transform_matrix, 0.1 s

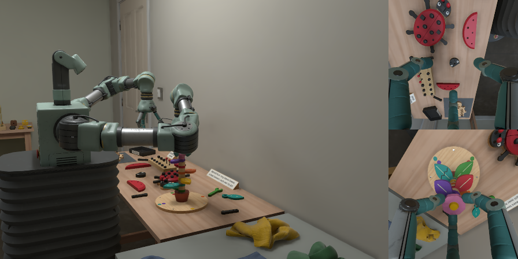R 466 -136 220, 0 0 -100, 96 29 0, 35, tips 0 -24 145, 23 13 146, -24 13 146. L 427 202 266, 0 0 -100, -84 -55 0, 81, tips 0 48 147, 42 -24 146, -42 -24 147. Base. Camera -71 -1409 549, 42 89 -17, 91 -42 1
right matrix: -0.294 0.956 -0.004 0.466 0.956 0.294 -0.002 -0.136 -0.001 -0.004 -1.000 0.220; gripper: 0.035; thumb: 0.000 -0.024 0.145; index: 0.023 0.013 0.146; middle: -0.024 0.013 0.146
left matrix: 0.546 -0.838 0.001 0.427 -0.838 -0.546 0.001 0.202 0.000 -0.001 -1.000 0.266; gripper: 0.081; thumb: 0.000 0.048 0.147; index: 0.042 -0.024 0.146; middle: -0.042 -0.024 0.147
base: 0.000 0.000 0.000

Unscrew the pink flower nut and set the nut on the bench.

right matrix: -0.789 0.615 -0.003 0.466 0.615 0.789 0.000 -0.136 0.002 -0.002 -1.000 0.221; gripper: 0.020; thumb: 0.000 -0.006 0.137; index: -0.002 -0.001 0.133; middle: 0.002 0.000 0.132
left matrix: 0.546 -0.838 0.001 0.426 -0.838 -0.546 0.000 0.202 0.000 -0.001 -1.000 0.266; index: 0.042 -0.024 0.147; middle: -0.043 -0.024 0.147
